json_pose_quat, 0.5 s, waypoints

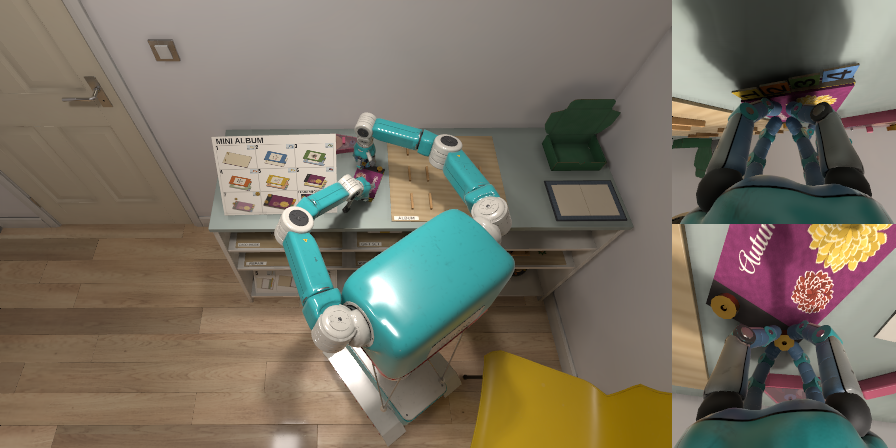R 591 -253 24, 0 -1 -100, 91 41 -1, 14, tips 0 -13 123, 14 0 122, 0 14 123, -13 0 122. L 489 -182 29, 24 -59 -77, 51 76 -41, 11, tips 0 12 123, 13 0 123, 0 -13 123, -12 0 123. Base. Camera -200 444 1327, 42 -29 -86, -59 -81 -1
{"right": {"position": [0.591, -0.253, 0.024], "rotation": [0.002, 0.543, 0.840, -0.007], "gripper": 0.014, "thumb": [0.000, -0.013, 0.123], "index": [0.014, 0.000, 0.122], "middle": [0.000, 0.014, 0.123], "ring": [-0.013, 0.000, 0.122]}, "left": {"position": [0.489, -0.182, 0.029], "rotation": [0.196, 0.218, 0.916, -0.273], "gripper": 0.011, "thumb": [0.000, 0.012, 0.123], "index": [0.013, 0.000, 0.123], "middle": [0.000, -0.013, 0.123], "ring": [-0.012, 0.000, 0.123]}, "base": [0.000, 0.000, 0.000]}

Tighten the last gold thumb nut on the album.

{"right": {"rotation": [0.003, 0.923, 0.385, -0.007], "gripper": 0.000, "thumb": [0.000, 0.008, 0.108], "index": [-0.014, 0.000, 0.102], "middle": [0.000, -0.017, 0.101], "ring": [0.015, 0.000, 0.102]}, "left": {"position": [0.488, -0.182, 0.024], "rotation": [0.194, 0.219, 0.917, -0.270], "gripper": 0.014, "thumb": [0.000, 0.015, 0.125], "index": [0.020, 0.000, 0.126], "middle": [0.000, -0.013, 0.124], "ring": [-0.013, 0.000, 0.123]}}
